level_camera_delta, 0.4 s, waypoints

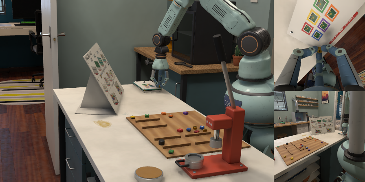R 139 552 2169, 0 100 -1, 92 0 40, 10, tips 0 -12 146, 13 6 146, -11 5 147. Base. Camera 590, 1 26 96, 100 -2 0

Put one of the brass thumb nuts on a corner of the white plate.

R500501500500608499490t500508496i488496494m510496495 B500500500
